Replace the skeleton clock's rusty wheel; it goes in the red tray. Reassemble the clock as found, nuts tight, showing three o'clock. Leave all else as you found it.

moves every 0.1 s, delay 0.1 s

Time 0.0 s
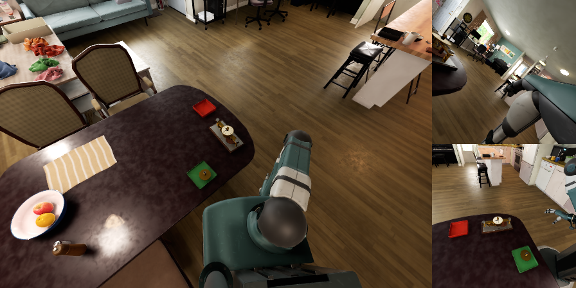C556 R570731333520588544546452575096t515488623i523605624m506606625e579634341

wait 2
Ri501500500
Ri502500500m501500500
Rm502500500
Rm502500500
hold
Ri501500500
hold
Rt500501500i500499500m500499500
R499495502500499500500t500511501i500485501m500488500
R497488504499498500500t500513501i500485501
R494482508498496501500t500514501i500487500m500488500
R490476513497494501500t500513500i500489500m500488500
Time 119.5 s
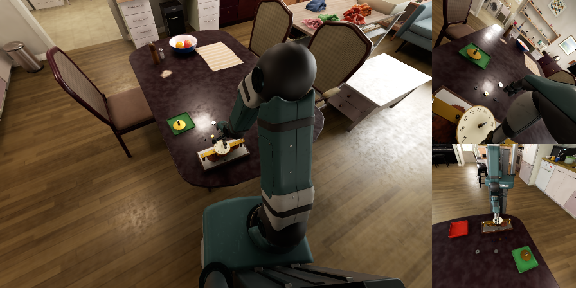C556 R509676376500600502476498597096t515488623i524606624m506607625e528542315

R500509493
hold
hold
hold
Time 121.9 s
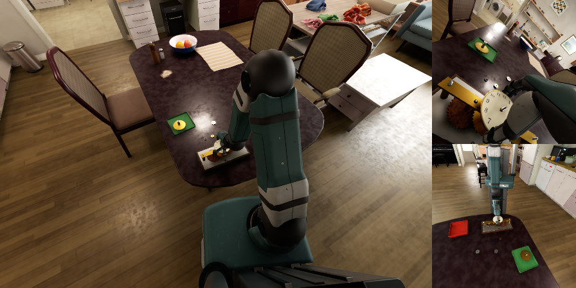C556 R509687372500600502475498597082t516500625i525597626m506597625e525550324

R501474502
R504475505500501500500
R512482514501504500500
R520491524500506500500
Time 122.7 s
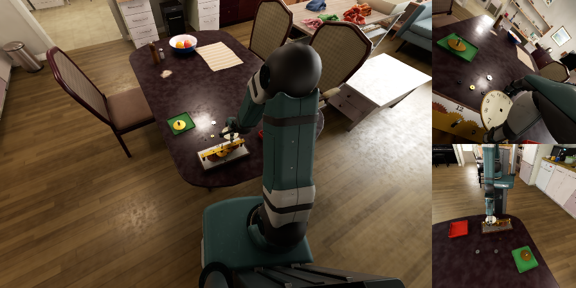C556 R521677387500600502488498599082t516500625i524596625m506597625e533545320

R533516536501508500500
R532518536501507500500
R532519536501507500500
R532520535501506500500
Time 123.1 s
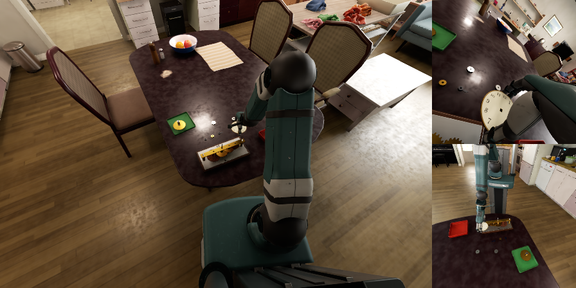C556 R535685403500600502499498600082t516500625i524596625m506597625e539554330

R531522534501506499500
R530523533500505500500
R528524531500505500500
R525523527501504500500
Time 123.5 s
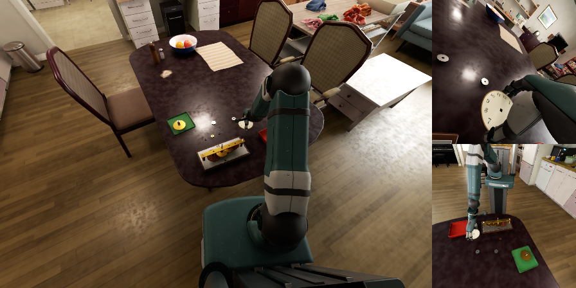C556 R548694417500600502508498600082t516500625i524596625m506597625e545566340

R520522522501503499500
R516521517501502500500
R511519511
R506515506501501500500
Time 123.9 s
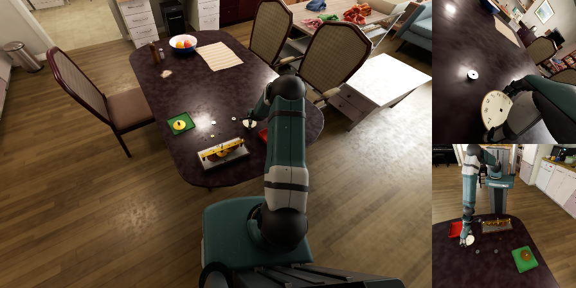C556 R556704426500600502512498599082t516500625i524596625m506597625e549578346

R503508503t500532498m501485500
hold
hold
hold
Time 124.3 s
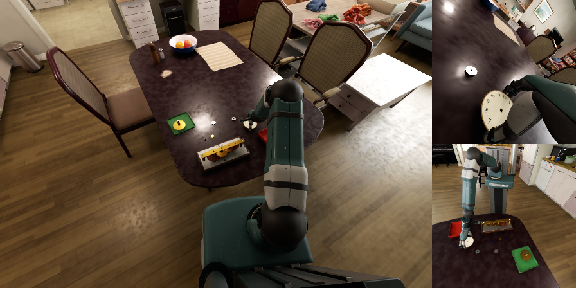C556 R557707427500600503513497599082t515500625i524596625m506597625e550582348

R499505499
R499510499
R500510500
R500506500
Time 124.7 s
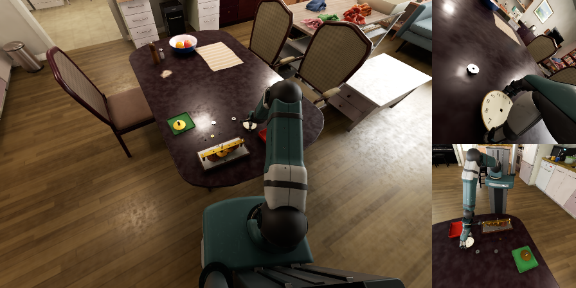C556 R556710427500600503513497599082t515500625i524596625m506597625e550584348

hold
hold
hold
R500500500t501516500i499492501m501492500
Rt500501500i500500501m500499500
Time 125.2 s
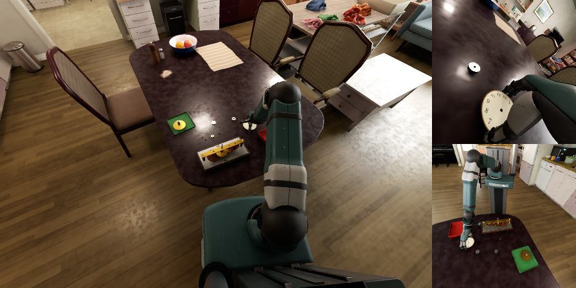C556 R556711427500600503513497599082t515500625i524597625m506597625e550585349

Rt500498500i500502500m500502500
Rt500496500i500504500m500504500
Rt500490499i500506499m500509500
Rt500489498i500507498
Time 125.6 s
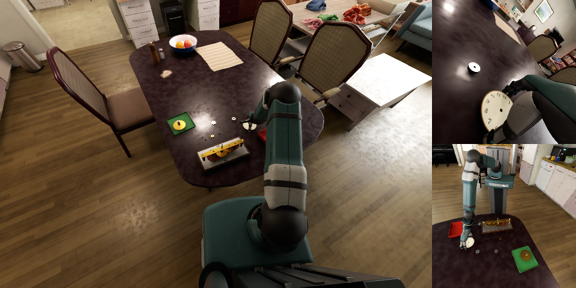C556 R556711427500600503513497599090t515496624i524601626m506600625e550585349

Rt500493499i500504499m500504500
Rt500498500
hold
hold
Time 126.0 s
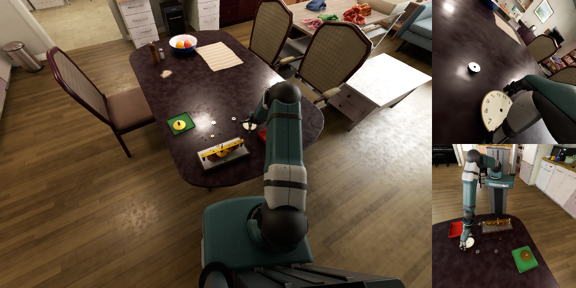C556 R556711427500600503513497599096t515487623i524606624m506606625e550585349

R500497500i499500500
R500491500
R500487500
R500487500
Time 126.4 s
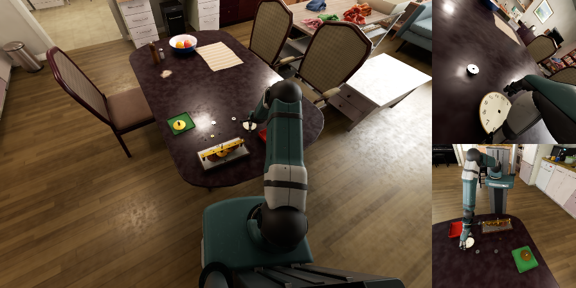C556 R556708427500600503513497599096t515488623i524606624m506606625e550584348

R500490500
R500495499
hold
hold
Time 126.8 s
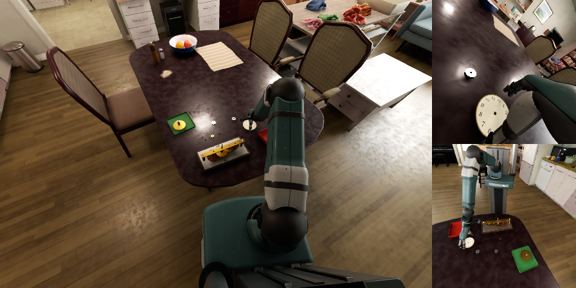C556 R556705427500600503513497599096t515488623i524606624m506606625e550581347

hold
R497494497500499500500t500518502i500488501m500488500
R494487493500498499500
R488482486500497499500t500515501i500487500m500489500
R483481480499496499500t500510500i500489500m500488500
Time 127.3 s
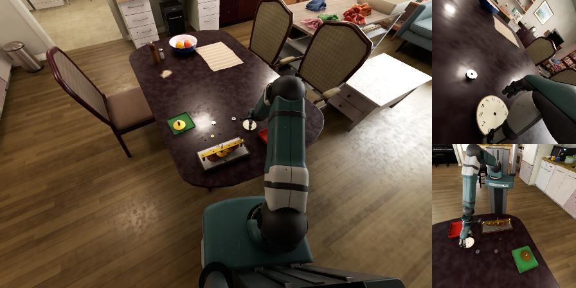C556 R555702425501600503511497599081t515500625i523596626m506597625e549578346

R478480473499494499500t500512500i500488500m500488500
R473478468500493498500t500512500i500488500m500488500
R470478465500492498500t500511500i500488500m500488500
R468480463499491498500t500498500i501500500m500499500
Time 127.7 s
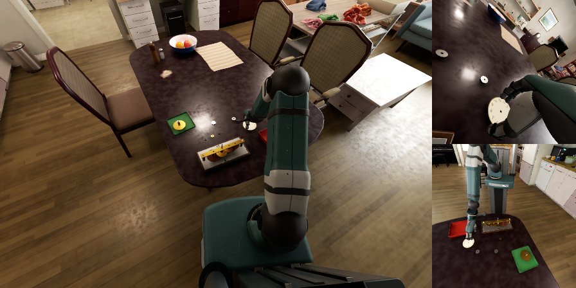C556 R546694414503600503503497600054t515514625i523582625m506583626e545566340

R467481462499490498500t501506499i500496500m500496499
R467482462500490498500t500503500i500496500m500494500
R466483462500490498500m500495500
R466484462500489498500t500499500i500499500m500499500
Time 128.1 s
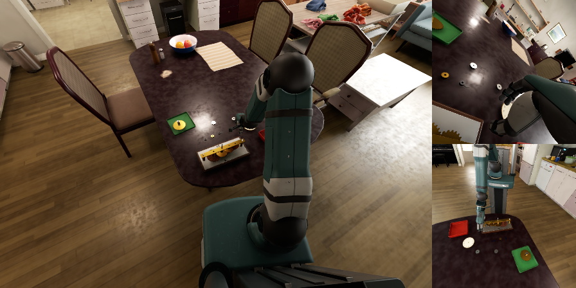C556 R533685399506600504489497599041t515520624i524575625m506576625e538554330

R467486463499489498500t501512498i500494499m500495499
R469488465499489498500t500501500i500499500m500498500
R472492469500490498500t500499500
R476495473500491499500
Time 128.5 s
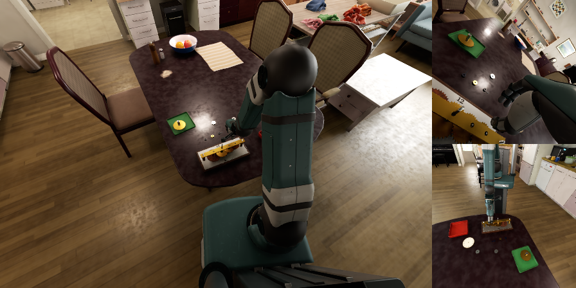C556 R520679383508600505473497596030t516526624i524570625m506571625e532546321

R481500479500493499500
R486504485500495500500
R491504493500497500500
hold
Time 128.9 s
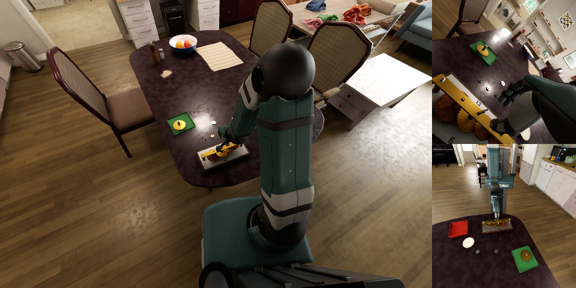C556 R512678374509599507463497593036t515521624i524572625m506572625e528543317

hold
hold
R500511500
R500523500
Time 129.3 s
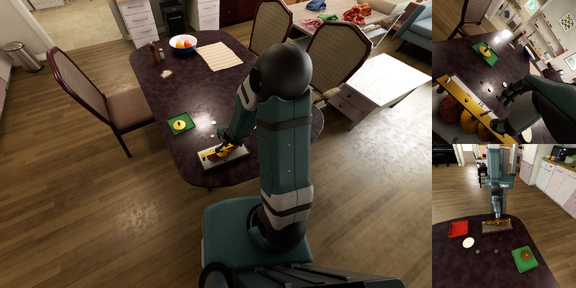C556 R511679373509599507462497592036t515521624i524572625m506572625e527544317

R500526500
R500524500
R500521500
R500517500
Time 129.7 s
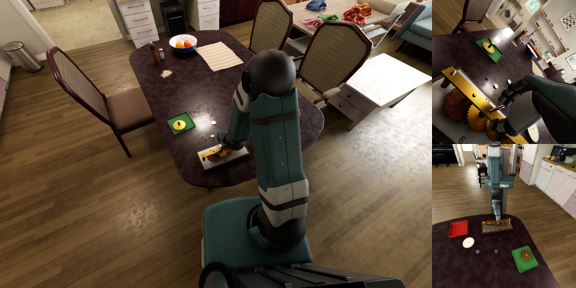C556 R511689373509599506462498592036t515521624i524572625m506572625e525551326

R500510500
hold
hold
hold
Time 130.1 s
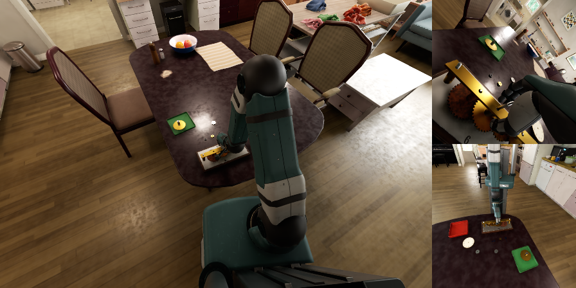C556 R511694373509599507462497592036t515521624i524572625m506572625e524555329

Rt500511500i500488500m500488500
hold
Rt500511500i500487500m500487500
Rt500500499i500498500m500499500
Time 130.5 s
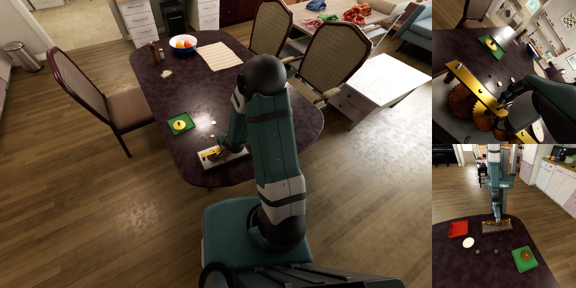C556 R511694373509599507462497592022t515528625i524564626m506564626e524555329

Rt501508497i499496498m500497497
Rt502517495i498493497m500493496
Rt502523493i498490496m499490495
Rt502521493
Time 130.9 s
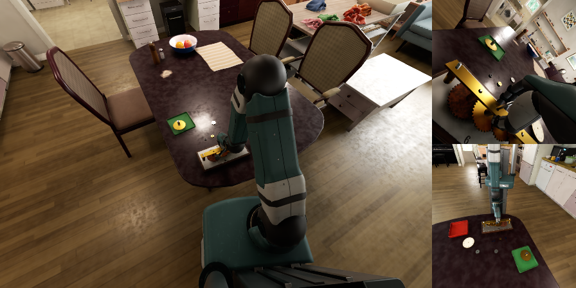C556 R511694373509599507462497592019t515529624i523562626m507563625e524555329

R500498500t502521493i499489496m499490496
R500494500
R500491500
R500490500
R500489500
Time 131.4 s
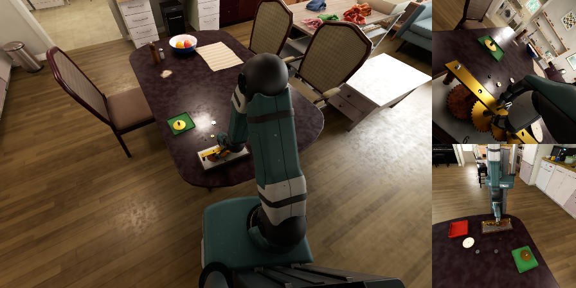C556 R511692373509599507462497592019t515529624i524562625m506563625e525554328

R501489499
R501491499
R500495500
hold
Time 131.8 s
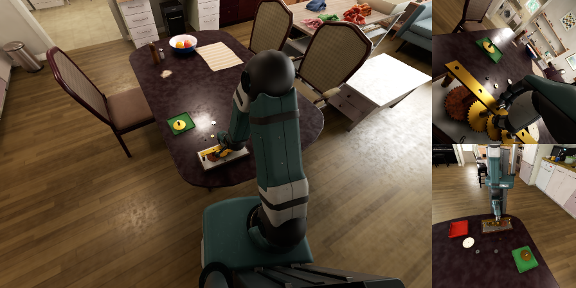C556 R511688373509599507462497592019t515529624i524562625m506563625e525550325

hold
hold
R500491500
R500483500
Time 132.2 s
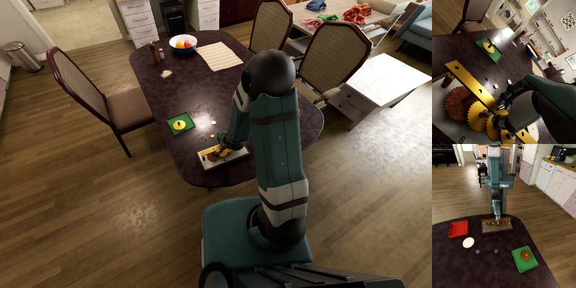C556 R511688373509599507462497592019t515529624i524562625m506563625e525550325

R500477500
R500476502
R501481512500501500500
R502489523500502500500
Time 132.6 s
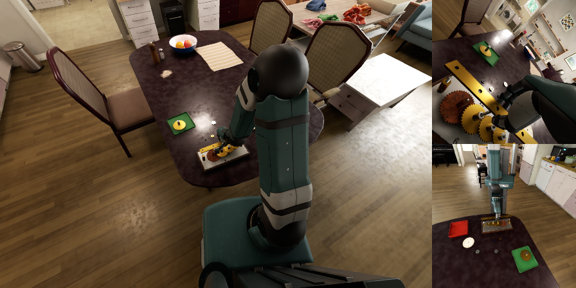C556 R510679374509599507462497592019t515529624i524562625m506563625e527544318

R502499535500503500500
R502507543500503500500
R503513547500503500500
R503516548500503500500
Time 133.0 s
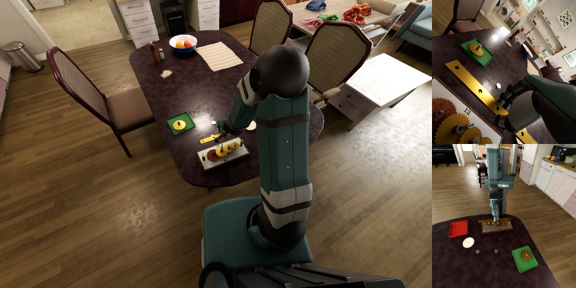C556 R511678387509599506465498594019t515529624i524562625m506563625e528547321

R503518548500503500500
R504518547
R504520547501502500500
R503521546501502500500
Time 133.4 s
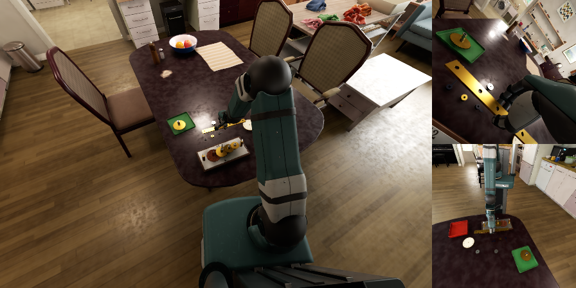C556 R513686408510599505469499595019t515529624i524562625m506563625e528559334

R503521543501502500500
R502520540501502500500
R502518534
R502516527501501500500
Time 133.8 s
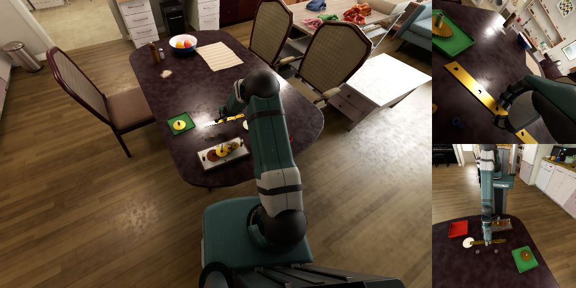C556 R514696426510599504472499596019t515529624i524562625m506563625e529574344

R501515519
R501512512
R501507506
hold
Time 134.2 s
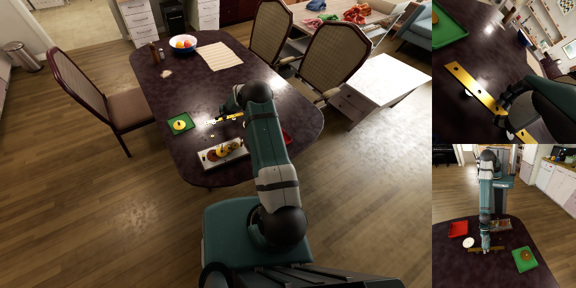C556 R515702435510599505473498596019t515529624i524562625m506563625e529584348

hold
hold
R500503500
R500508500
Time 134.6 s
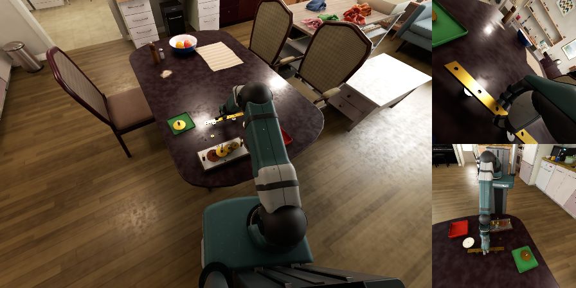C556 R515703436510599505473498596019t515529624i524562625m506563625e529585349

R499510500
R499510500
R500507500
R500504500
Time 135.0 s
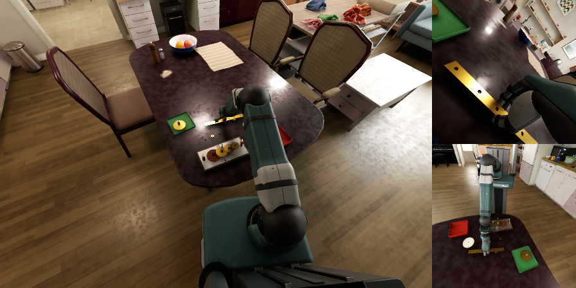C556 R515708436510599505472498596019t515529624i524562625m506563625e529589350

hold
R500500500
hold
hold
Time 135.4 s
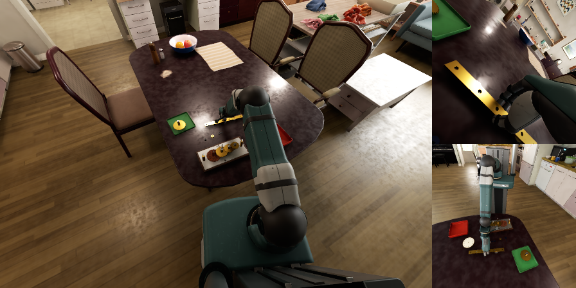C556 R515709436510599505472498596019t515529624i524562625m506563625e529590350

Rt501516495i498492497m500492497
Rt500506499i499497499m500497499
R500500500t500499500i500501500m500501500
Rt500497500i501503500m500503500
Rt500496500i500505500m500505500
Rt500492500i500510500m500510500
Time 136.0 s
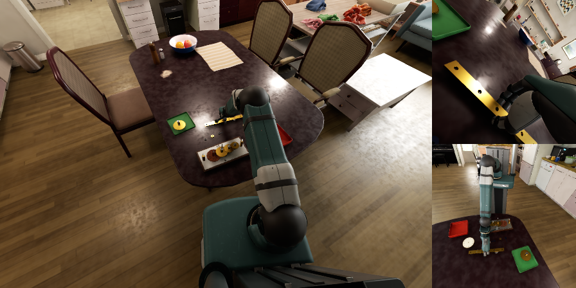C556 R515709436510599505472498596024t515526624i524564625m506565625e529590350

Rt500495500i500507500m500507500
hold
Ri500501500
hold
R500498500t500501500
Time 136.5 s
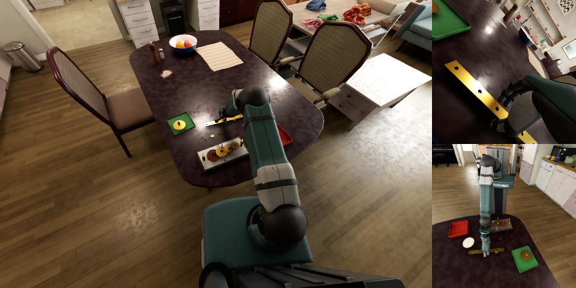C556 R515709436510599505472498596037t515520624i524572625m506573625e529590350

R500490500
R501483499
R501486499
hold
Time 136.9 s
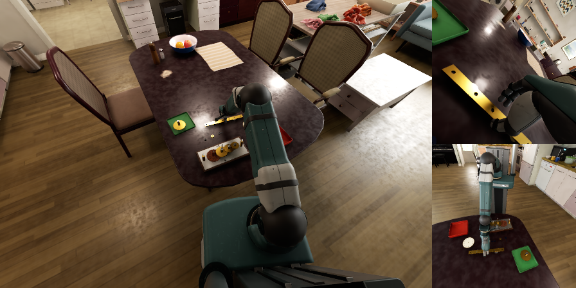C556 R515704436510599505473498596036t515521624i524572625m506573625e529587349

hold
hold
hold
Rt500496501i499505501m500496498
Rt500486502i497516502m499483487
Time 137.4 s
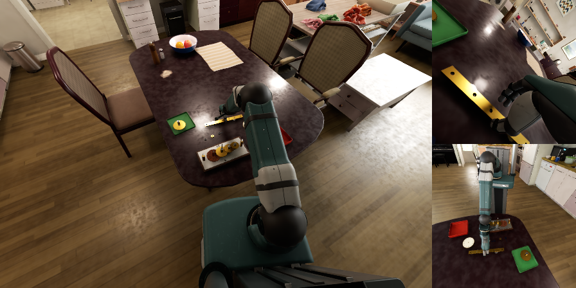C556 R515704436510599505473498596036t515521624i524573625m506572625e529586349

Rt500475501i496524501m499473469
Rt501472498i495526498m500476460
Rt501480496i494518496m501488467
Rt500490497i495509497
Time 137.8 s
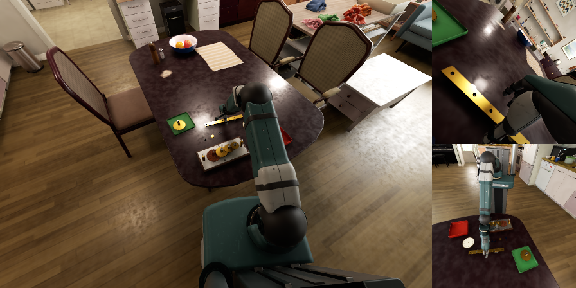C556 R515704436510599505473498596063t515494625i519600626m506544589e529586349

Rm500499493
Rm500501495
R500499500t500509502i500494502
R501494496t500516502i500488502
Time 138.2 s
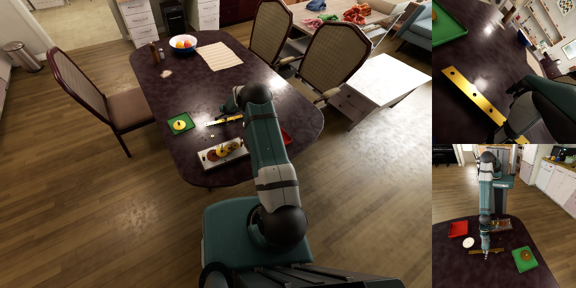C556 R515704436510599505473498596071t515489623i515606624m506543576e529586349

R502488491500501501500t500515501i500489501
R504484484500502501500t500511500i500489500
R506484476500503502500t500509499i500490499
R509483467499503502500t500512500i500488500
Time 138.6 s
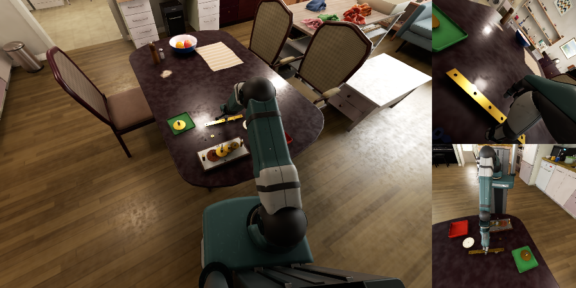C556 R516698431509599505474497597046t515506625i515591625m506544574e529580347

R511483460499504502500t500512500i500488500
R511484457499504502500t500511500i500487500
R512485454499504502500t500509500i500488500
R512487453499505503500t500498500i500499500
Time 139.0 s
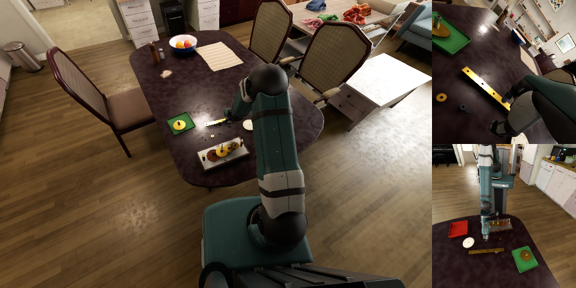C556 R520691414506600504480497598025t515520625i515575625m506544574e531566340

R512489453499505503500t500504499i500494499m500500499
R512492455499505502500t500503500i499496500m500500501
R512495458499505502500m500500501
R510498463499504502500t500502500i500498500m500500501
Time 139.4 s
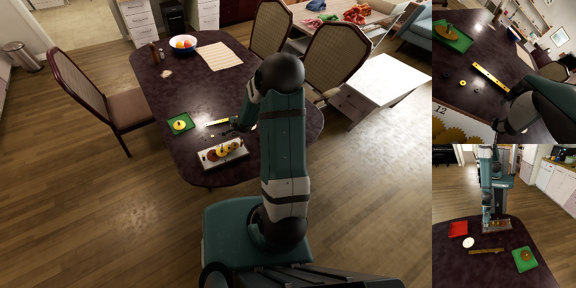C556 R525687394502600504487496599018t515523624i515569625m506543574e534555331

R508501469499503502500t501511498i502489498m500500498
R506506477499503501500t500501500i500499500m500500499
R504508485499502501500i500502500
R502506493i499505501m500500501
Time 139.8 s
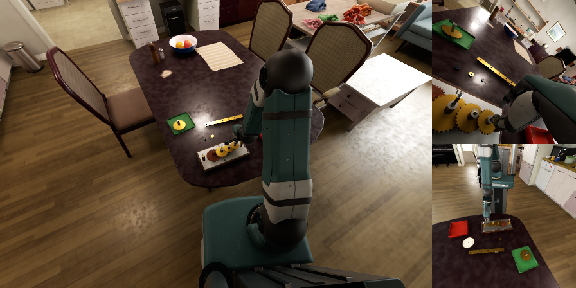C556 R527688382500600503492497600011t515528624i516564625m506543573e535551328

R501502498
hold
hold
R500507500
R500514500
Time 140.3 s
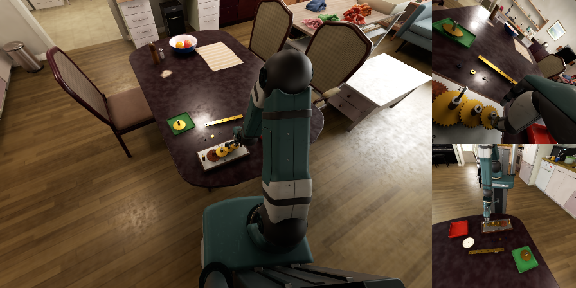C556 R528689380500600503493497600016t515525624i515568625m506543574e535552328

R500515501
R501512501
R501507500
hold
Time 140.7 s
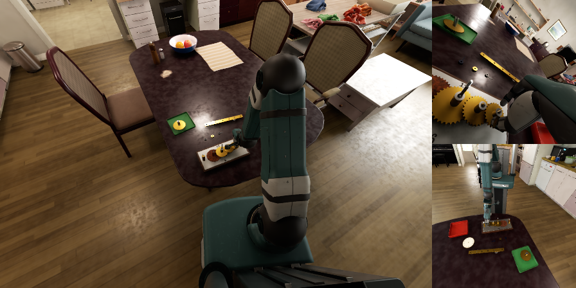C556 R528695381500600503493497600016t515525624i515568625m506543574e535557333

hold
hold
Rt500506500i500495500
hold
Rt500506500i500494500
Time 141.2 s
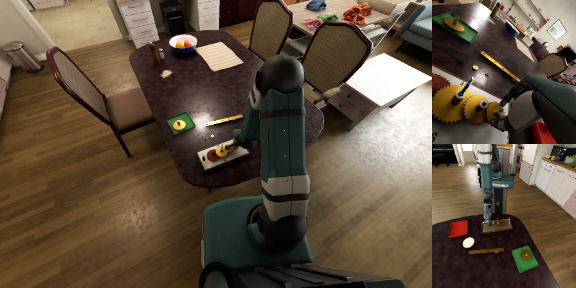C556 R528695381500600503493497600012t515528625i515566626m506543574e535557333

Rt500505500i500494500
Rt500504500i500494500
Rt500505500i501494500
Rt500503499i500496499
